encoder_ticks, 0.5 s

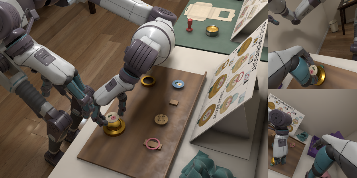R joints 83 76 -12 129 -102 97 -139, 580 -390 287, 0 0 -100, 100 0 0, 119, tips 21 -14 152, 30 130 154, 6 130 155. L joints 105 8 -67 93 97 -85 -47, 590 -231 72, 0 0 -100, 60 80 0, 40, tips 22 -26 153, 30 -87 154, 6 -86 154. Torso joints 289. Camera 1040 -779 834, -39 62 -68, 87 48 -7
2994,2913,1906,3518,890,3154,469,119,21,-14,152,30,130,154,6,130,155,3240,2144,1288,3110,3147,1083,1519,40,22,-26,153,30,-87,154,6,-86,154,289

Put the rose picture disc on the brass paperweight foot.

2994,2913,1906,3518,890,3154,469,119,21,-14,152,30,130,154,6,130,155,3235,2147,1286,3107,3146,1082,1507,26,22,-35,151,30,-81,153,6,-83,153,289
